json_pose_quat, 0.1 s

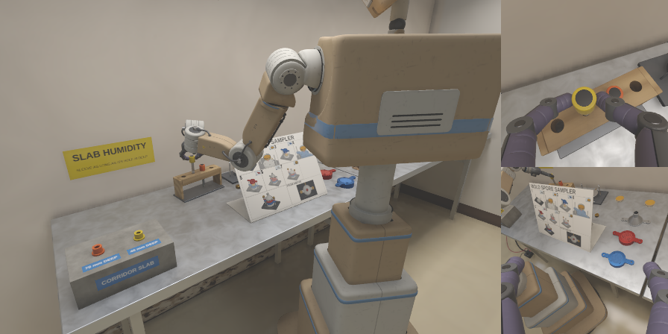R 303 -296 435, 27 76 -58, 80 -52 -30, 126, tips 0 -74 146, 0 74 147. L 467 583 177, 69 15 -70, 21 -98 0, 20, tips 0 19 146, 0 -18 146. Base. Camera -716 461 584, 92 -11 -37, -12 -99 -1
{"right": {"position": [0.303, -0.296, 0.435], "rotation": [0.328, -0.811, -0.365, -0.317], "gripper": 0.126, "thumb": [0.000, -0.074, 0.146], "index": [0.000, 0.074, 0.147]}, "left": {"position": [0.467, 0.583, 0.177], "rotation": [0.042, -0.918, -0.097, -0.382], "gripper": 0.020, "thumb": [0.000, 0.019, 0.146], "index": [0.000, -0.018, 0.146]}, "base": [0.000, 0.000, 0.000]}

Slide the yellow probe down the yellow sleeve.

{"right": {"position": [0.303, -0.296, 0.434]}, "left": {"position": [0.447, 0.603, 0.209], "rotation": [0.051, -0.916, -0.118, -0.380], "gripper": 0.006, "thumb": [0.000, 0.008, 0.142], "index": [0.000, -0.003, 0.140]}}
